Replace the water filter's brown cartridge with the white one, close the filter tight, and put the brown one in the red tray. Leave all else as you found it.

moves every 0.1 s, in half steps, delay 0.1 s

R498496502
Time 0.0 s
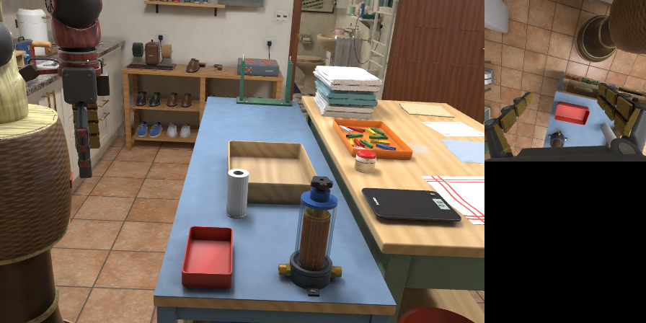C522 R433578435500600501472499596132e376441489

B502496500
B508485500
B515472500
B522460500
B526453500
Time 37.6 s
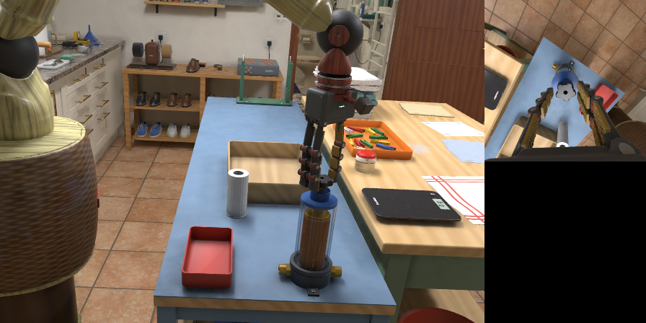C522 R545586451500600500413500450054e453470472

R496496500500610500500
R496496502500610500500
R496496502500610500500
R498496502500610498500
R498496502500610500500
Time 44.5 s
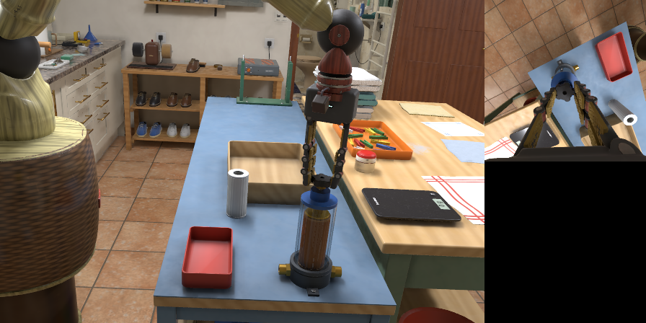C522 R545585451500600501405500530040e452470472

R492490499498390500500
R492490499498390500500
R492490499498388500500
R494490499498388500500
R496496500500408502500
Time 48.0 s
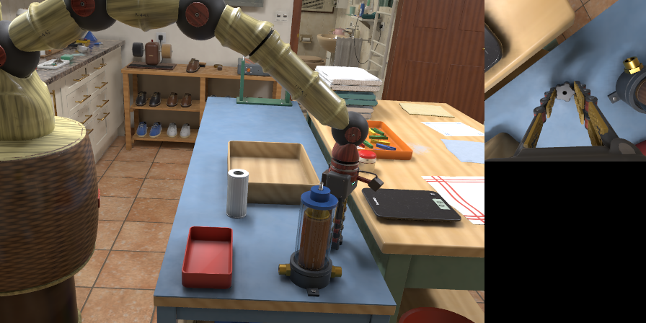C522 R565640485500600500447500415040e477513488

R496498502500500500518
hold
hold
hold
hold
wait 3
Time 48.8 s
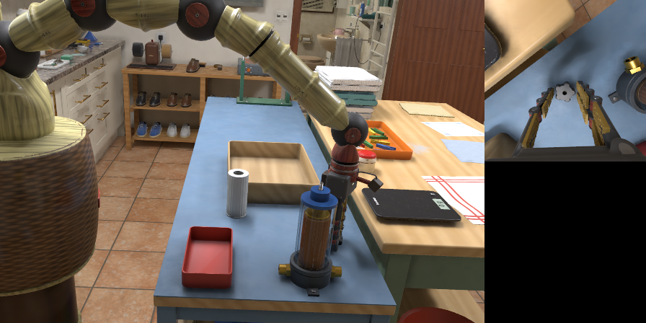C522 R565641486500600500447500415056e478513488

R498486500
R498470500
R498448500
R498426502
R498408502
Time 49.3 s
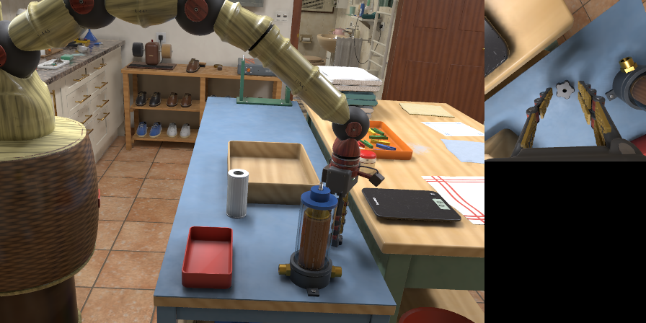C522 R565636485500600500447500415058e476510488

R498394502
R498390500
R498388500
R495390494
R489392483
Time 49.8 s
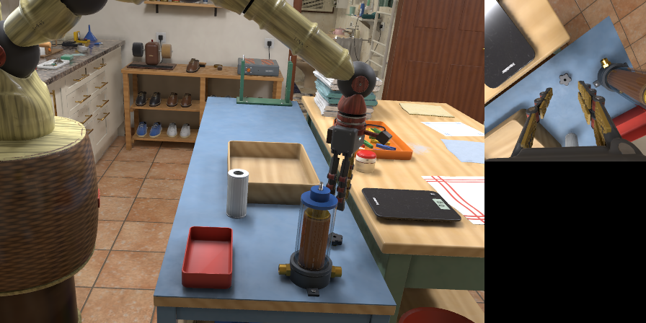C522 R565610485500600500447500415058e471493488

R477400466
R464414447
R458426432
R453440422
R449454417
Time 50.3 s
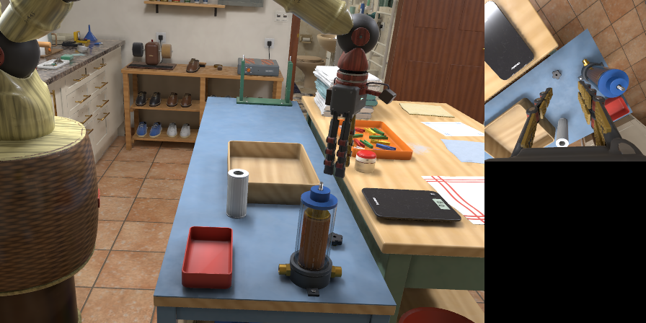C522 R559586475501600500447501415058e461477483

R447466415
R453480422
R459494434
R470510455
R482524476
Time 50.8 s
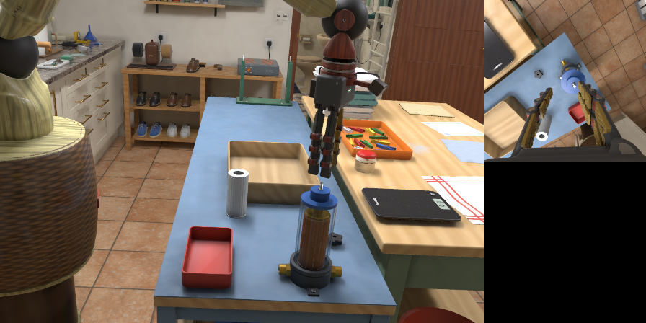C522 R547580454500600501447501415058e452469474

R491534491
R496540500
R498536502
R496526502
R496512502
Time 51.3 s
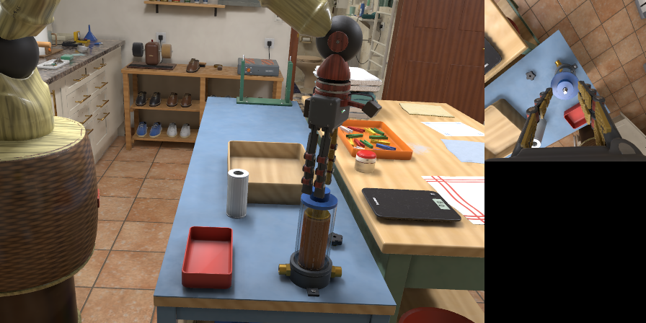C522 R545589451500600500447500415058e454472472

R496504502
hold
hold
R498496502500500500470
hold
hold
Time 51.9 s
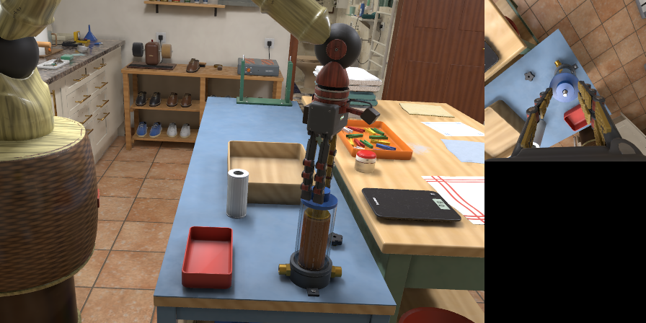C522 R545591451500600500447500415058e455473472

hold
hold
hold
hold
hold
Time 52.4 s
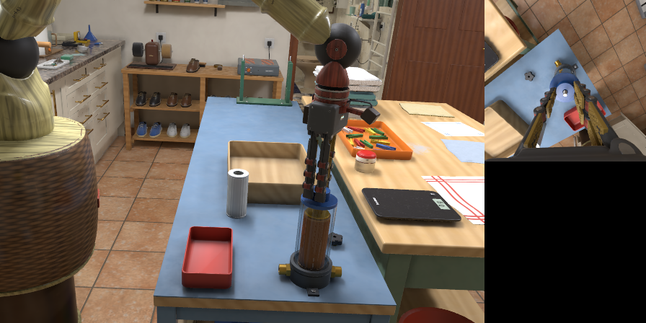C522 R545591451500600500447500415039e455473472

hold
hold
R498492502
R498478502
R498458500
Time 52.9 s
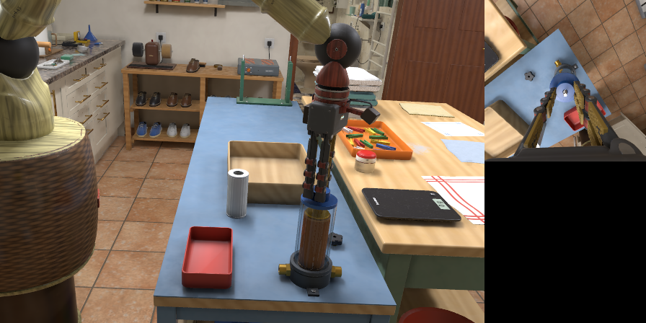C522 R545591451500600500447500415039e455473472

R498432500
R496412502
R496396502498500500500
R498388502
R500384502
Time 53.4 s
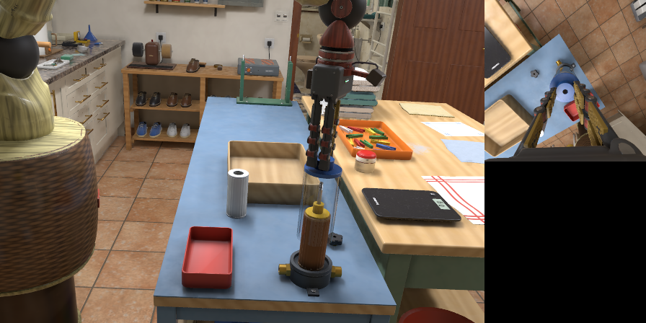C522 R545571450500600500447500415039e450466473

R500386500
R498390500
R496396502
R492412505
R483430509
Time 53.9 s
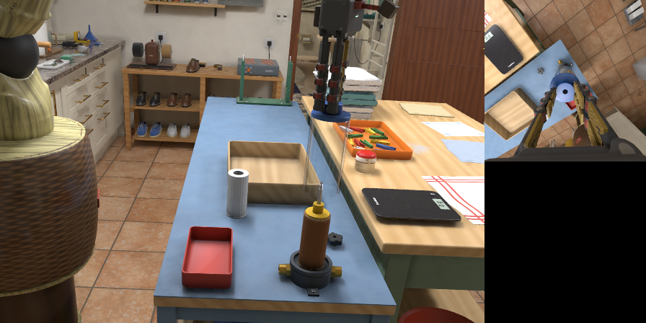C522 R545544451500600500447500415039e444458475

R464458519
R445480527
R426508538
R416528543
R418554543
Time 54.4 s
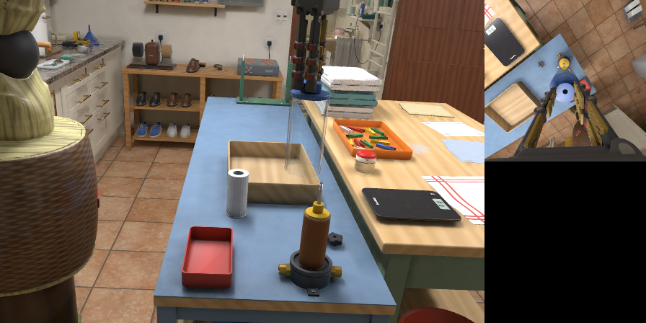C522 R532539457500600499447500415039e433449478

R428568538
R443582529
R458592522
R473600514
R485602507
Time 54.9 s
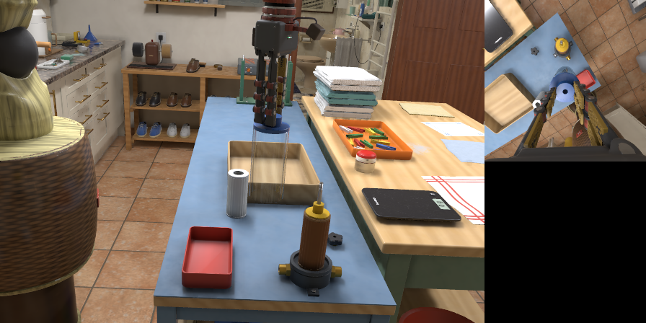C522 R517561465500600499447499415039e424446482

R494604503
R496604502
R496598502
R496586502
R496566502
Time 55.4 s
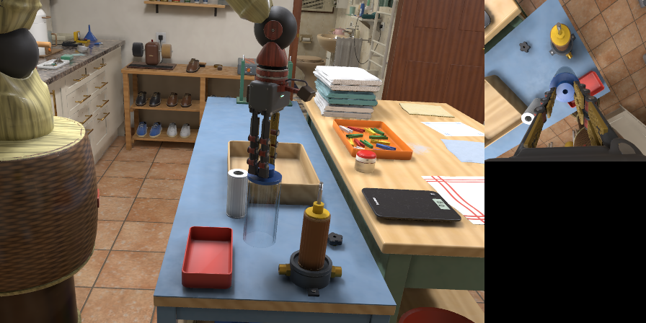C522 R517589466499600500447499415039e434455480

R496548502
R496530502
R498518502
R498506500
hold
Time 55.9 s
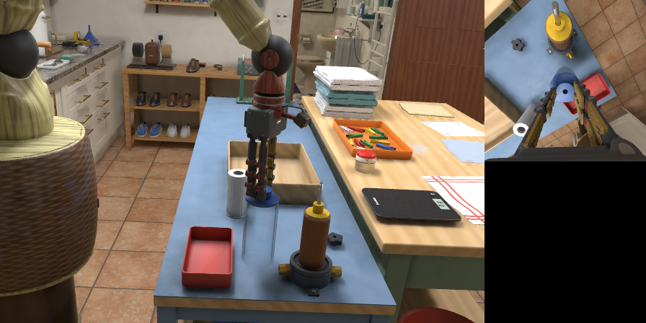C522 R516600466500600500447499415039e440461479

hold
hold
R498498502
R498502502
R498496502
hold
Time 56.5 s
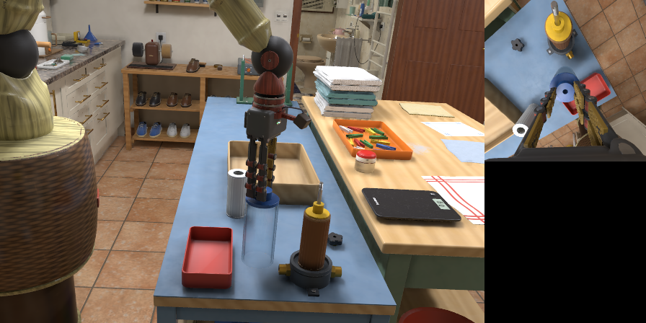C522 R516600465500600500447499415039e440461479

hold
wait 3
R498496502500500500537
hold
hold
hold
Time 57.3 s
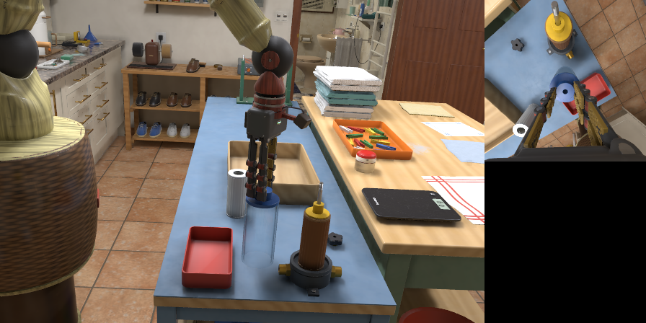C522 R517600465499600499447499415039e440461479

hold
hold
hold
hold
hold
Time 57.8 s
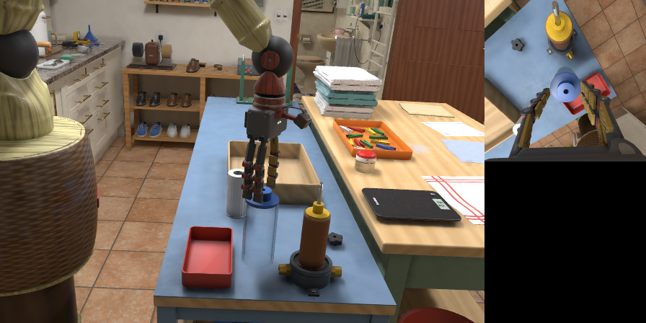C522 R517600466499600500447499415070e440461479

hold
R498494502
R496480502
R498462500500500498500
R508450495
R519448490
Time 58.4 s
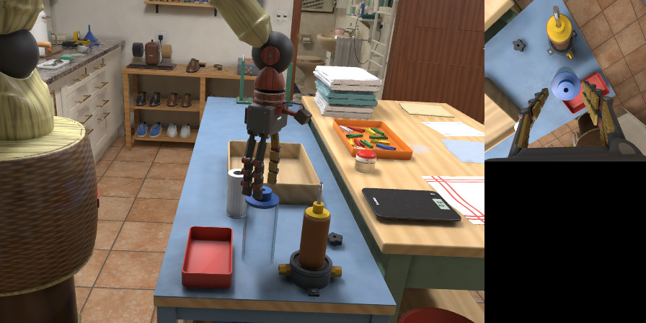C522 R517597465500600500447500415076e438459480

R542446478
R563446467
R580450459
R582458455
R574472460
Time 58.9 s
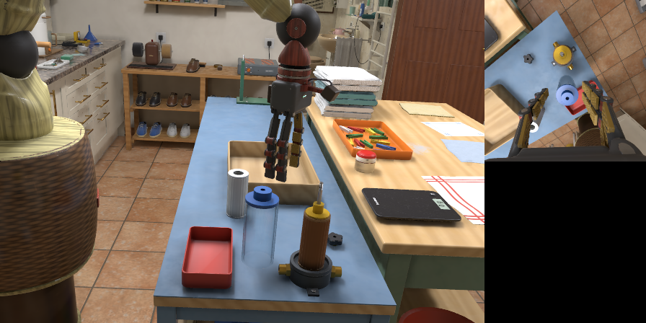C522 R530583459500600500447500415076e442460477

R561486467
R540504479
R521520488
R504544496
R500562500
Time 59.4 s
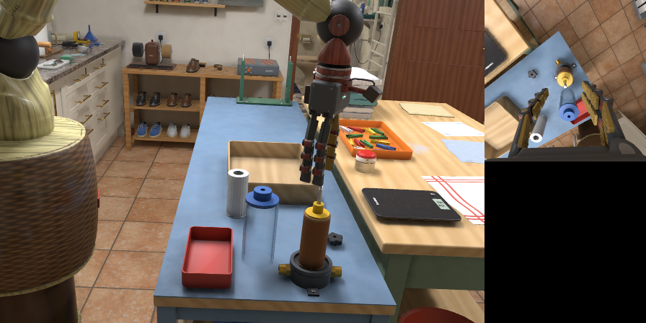C522 R544583451499600500447500415076e452469473

R498582502
R498588502
R496580502
R496562502
R496540504
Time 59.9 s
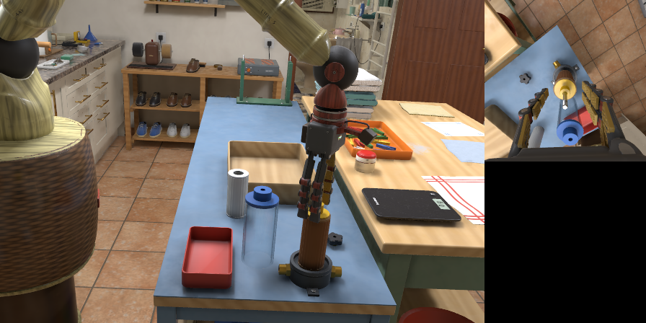C522 R545601450499600500447500415076e458479471

R496522502
R496510502
hold
hold
hold
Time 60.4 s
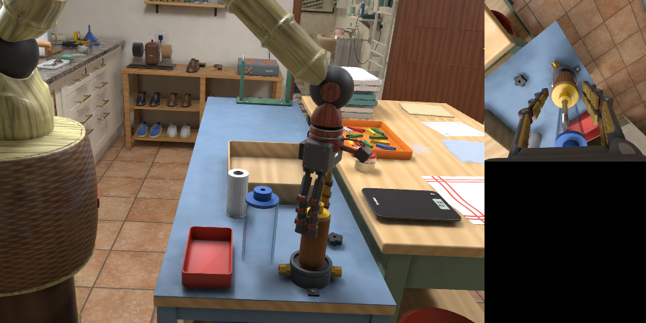C522 R545610450500600500447500415076e460482471

R498496502500500500468
hold
hold
hold
hold
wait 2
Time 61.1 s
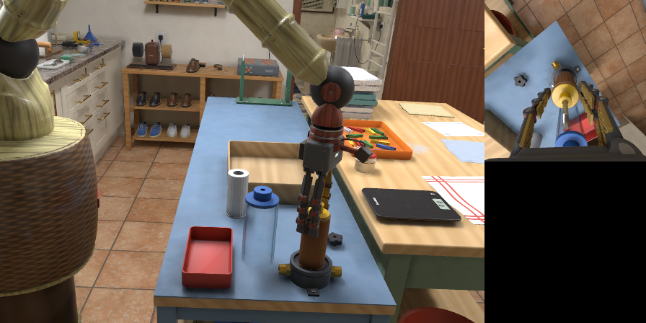C522 R545610450500600500447500415062e460482471

hold
hold
hold
hold
hold
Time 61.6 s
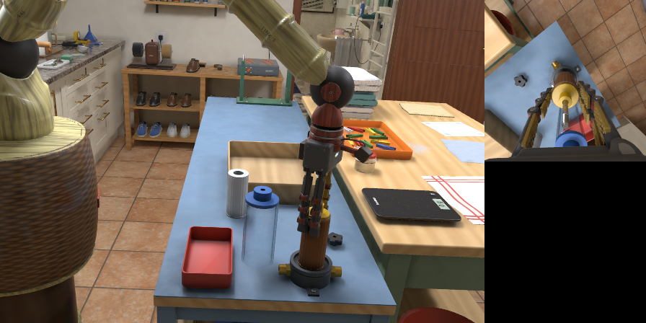C522 R545610450500600500447500415055e460482471

R496486502
R496470502
R498446500
R498426500
R498408502
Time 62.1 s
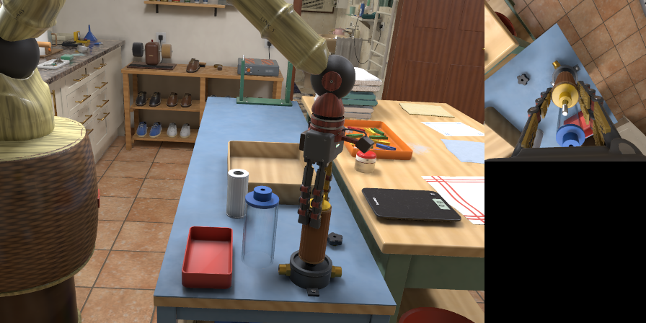C522 R545603450500600500447500415054e458479471

R498396502
R498390502
R498388500
R500392500
R498398502
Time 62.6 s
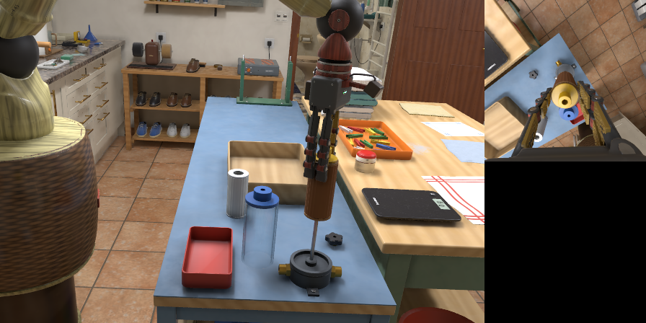C522 R545577450500600500447500415054e451467473

R498412502
R498428502
R495448512
R492466527
R486482549
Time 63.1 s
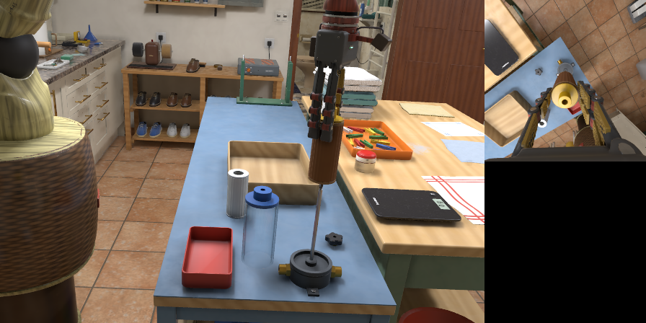C522 R544559452500600500447500415054e446461474

R480496571
R476512588
R474526594
R474542592
R477554584
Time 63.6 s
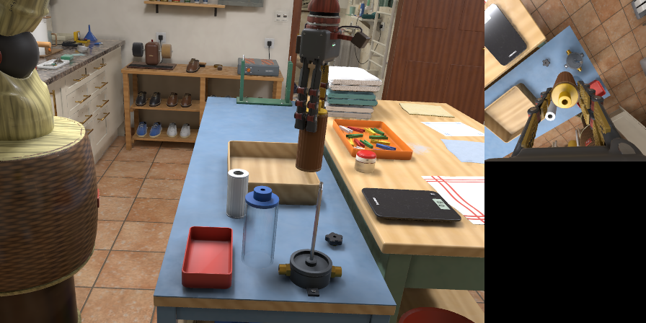C522 R540562472500600499447499415054e442457483

R480570573
R483582557
R487592537
R492600517
R496602504
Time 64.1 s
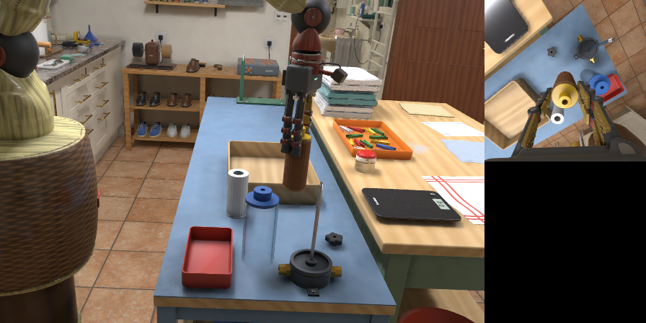C522 R536584487500600499447499415054e445461490

R496602500
R498598500
R496590500
R498574500
R496554500
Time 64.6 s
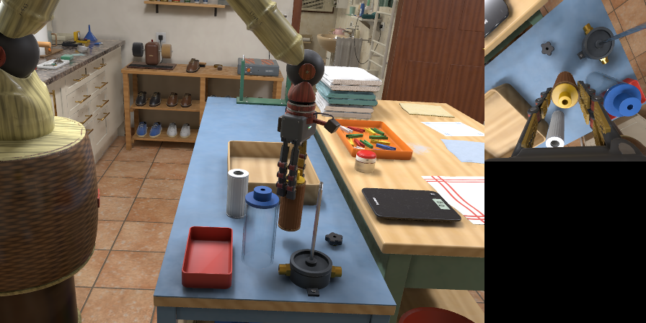C522 R536610487499600500447499415054e455473489

R496536500
R498522500
R498512500
hold
R498496502
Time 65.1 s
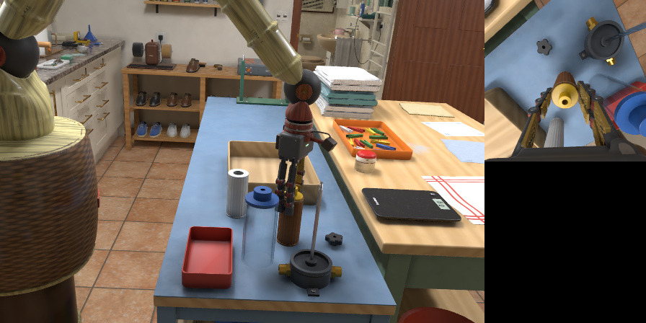C522 R536619487500600500447500415054e459479489

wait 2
R498498500
R498502500
hold
R498496502
hold
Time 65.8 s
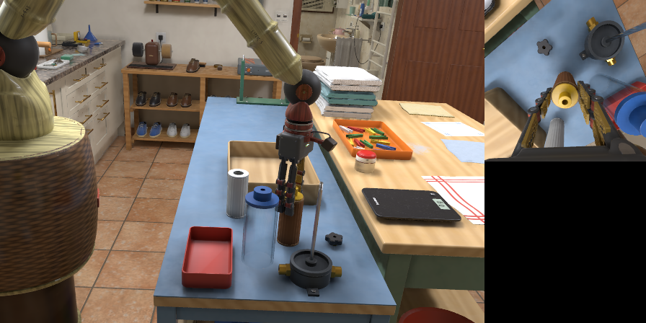C522 R536619487500600500447500415054e459479489

hold
R496496500
hold
hold
R498496502500500500522
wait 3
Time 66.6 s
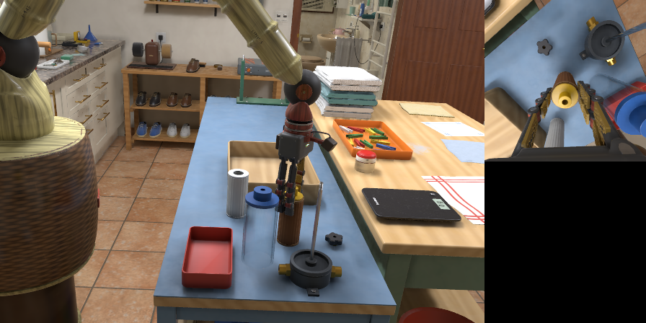C522 R536619487500600500447500415054e459479489

hold
hold
hold
hold
R496494500
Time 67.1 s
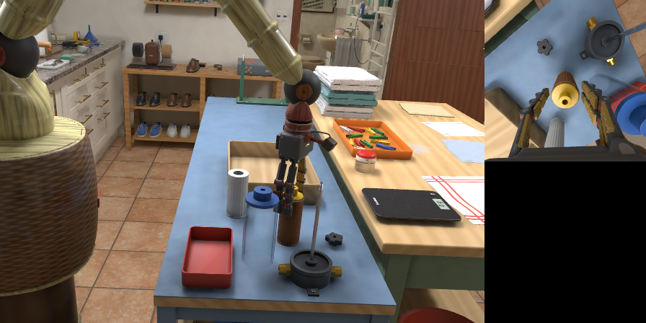C522 R536619487500600500447500415077e459479489

R496478500
R498458500
R498438502
R496430502
R498434502
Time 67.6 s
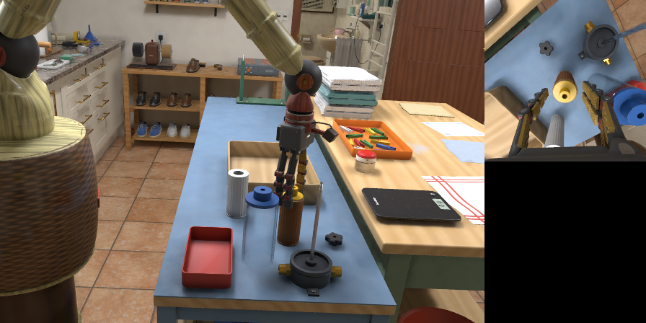C522 R536612487500600500447500415077e456475489

R493450507
R478464520
R461470537
R441476555
R428482568
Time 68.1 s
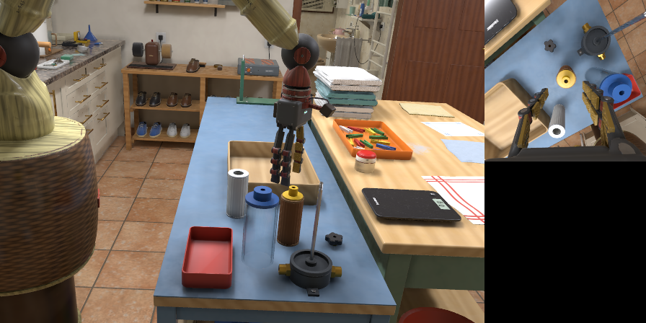C522 R532600491500600500447500415077e449466491

R423490576
R423498576
R423506574
R428510568
R439518557
